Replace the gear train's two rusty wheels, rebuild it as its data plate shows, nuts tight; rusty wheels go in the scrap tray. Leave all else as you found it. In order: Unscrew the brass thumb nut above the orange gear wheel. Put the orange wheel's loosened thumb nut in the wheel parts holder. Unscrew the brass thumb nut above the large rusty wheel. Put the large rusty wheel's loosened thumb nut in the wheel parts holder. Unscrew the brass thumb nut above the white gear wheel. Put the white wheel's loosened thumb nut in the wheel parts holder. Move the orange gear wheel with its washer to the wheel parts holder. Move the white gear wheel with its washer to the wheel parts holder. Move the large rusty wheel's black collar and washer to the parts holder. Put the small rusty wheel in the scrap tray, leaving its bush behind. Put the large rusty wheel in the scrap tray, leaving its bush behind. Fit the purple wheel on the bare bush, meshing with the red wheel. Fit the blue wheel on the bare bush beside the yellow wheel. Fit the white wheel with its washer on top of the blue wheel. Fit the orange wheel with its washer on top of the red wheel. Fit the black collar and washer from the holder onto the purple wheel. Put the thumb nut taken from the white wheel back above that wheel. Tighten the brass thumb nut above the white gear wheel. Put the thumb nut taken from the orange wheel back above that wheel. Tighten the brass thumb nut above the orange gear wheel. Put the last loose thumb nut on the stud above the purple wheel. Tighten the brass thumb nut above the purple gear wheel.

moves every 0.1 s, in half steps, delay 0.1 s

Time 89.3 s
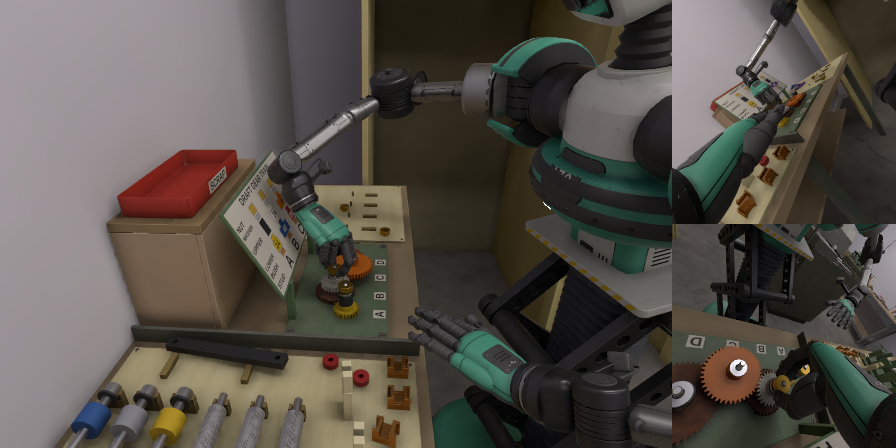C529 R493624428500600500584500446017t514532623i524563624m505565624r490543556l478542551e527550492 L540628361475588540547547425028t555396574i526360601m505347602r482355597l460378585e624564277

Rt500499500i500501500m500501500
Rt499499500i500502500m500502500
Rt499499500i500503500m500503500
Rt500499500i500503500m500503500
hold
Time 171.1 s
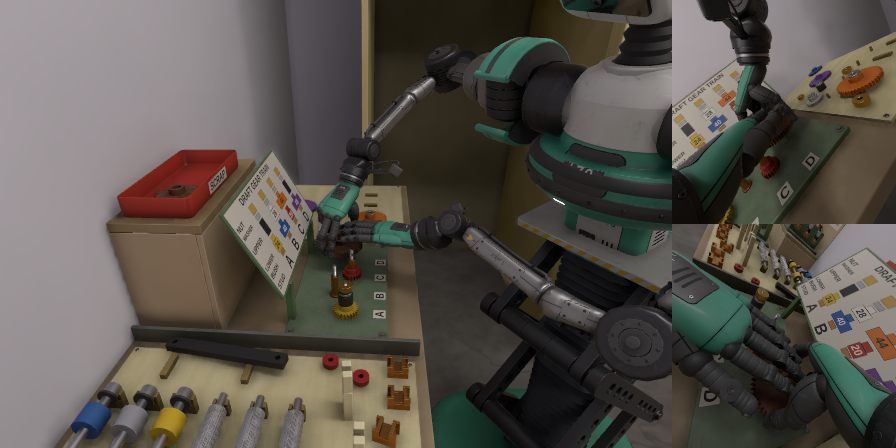C529 R497628460499600500437499422084t515499624i525598625m506598625r490543556l478542551e567544531 L516632449465591521578541452031t555396574i527356597m504345600r482355597l460378585e597607354

R500470500 L506498496492500486500m500501502e468476492
R500472500 L504502496492500488500m500505506r501500500e468476492
R500476500 L504506498492500488500m500506508
R500478500i497474501m500476498 L504506498494500490500e476480496
R500480500 L502508498496500490500m500509511
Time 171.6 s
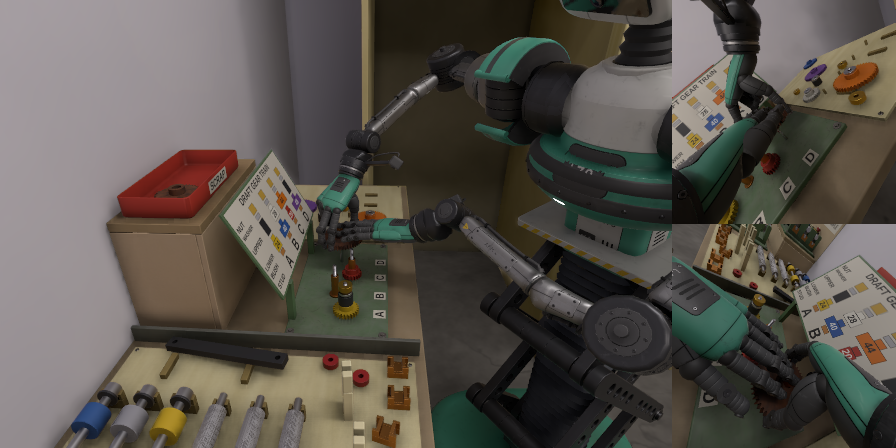C529 R497623460499600500437499422084t515499624i525598625m506599625r490543556l478542551e569543531 L518631448472595516581532450033t555396574i527356597m504341594r483355597l460378585e591603352

R500482500 L500508498496500490500m500509512e480482496
L500510498496500492500m500510513e486488500
L504506496500500500500m500512515
R500494500 L510502494508498512500m500513516
R500496500 L530500492512496520500m499513514e556540483
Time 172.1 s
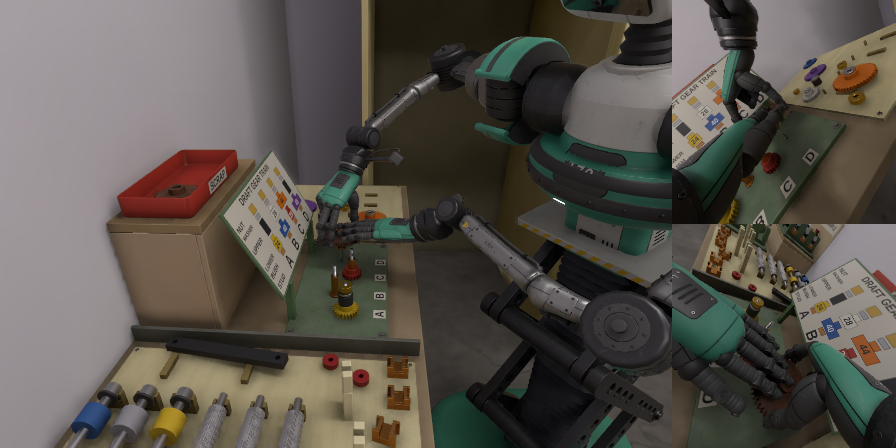C529 R497622460500600500437499422084t515499624i525598625m506598625r490543556l478542551e570543532 L518630448471594517580534451032t555396574i527356597m505343598r483355597l460378585e588600351

L556504485510492518500m499511511e574546483
L568512487508490512500m500511510
L566520493506488510500m500497496
L552536503504488508500m500493493
L538544513502486506500m500491491
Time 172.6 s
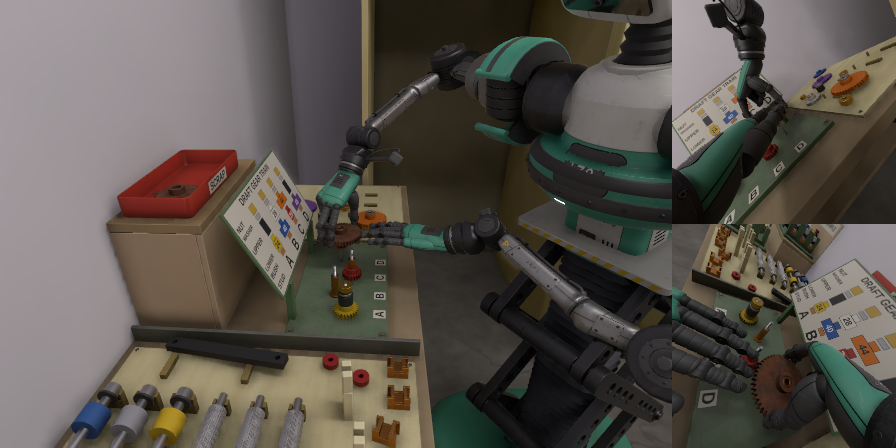C529 R497621460499600499437499422084t515499624i525598625m506598625r490543556l478542551e570543532 L531633445457588522578548460026t555396574i527356597m504354609r483355597l460378585e604610347

L516548522502488506500
L494548528502488508500
L484538522502490508500e505508538
L490518512e498502520
L498504502
